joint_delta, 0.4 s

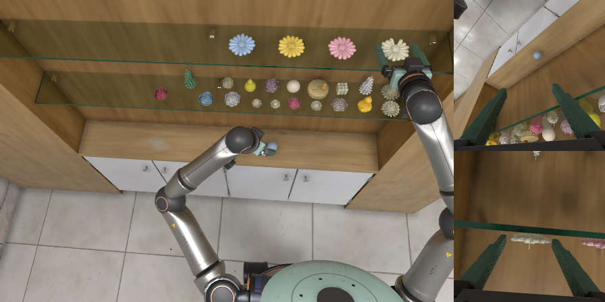R joints 140 18 -106 49 -87 60 -149, 657 -173 657, 93 5 -36, -5 100 0, 80. L joints 103 38 -61 93 -87 103 -158, 488 154 400, 36 -24 -90, 58 82 1, 80. Torso joints 161. Camera 15 156 1480, 38 9 -92, 8 -99 -6

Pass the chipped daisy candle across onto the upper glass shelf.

R573548512596503560538500
